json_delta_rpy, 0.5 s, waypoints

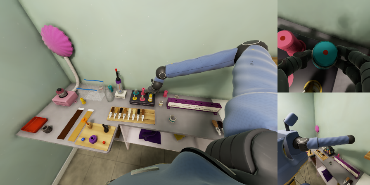R 740 -375 99, 55 -13 -83, -20 -98 2, 44, tips 0 -33 176, 15 33 178, -15 33 178. Head -19 44. Camera 133 -35 756, 68 -23 -70, -33 -95 0

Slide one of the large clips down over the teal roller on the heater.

{"arm": {"position": {"x": -0.5, "y": 0.4, "z": -1.8}, "rotation": {"roll": 0.0, "pitch": 0.1, "yaw": 0.0}, "grip": 0.36, "thumb": {"thumb_x": 0.0, "thumb_y": -6.0, "thumb_z": 0.2}, "index": {"index_x": 0.0, "index_y": 6.0, "index_z": 0.1}, "middle": {"middle_x": 0.0, "middle_y": 5.8, "middle_z": 0.1}}}
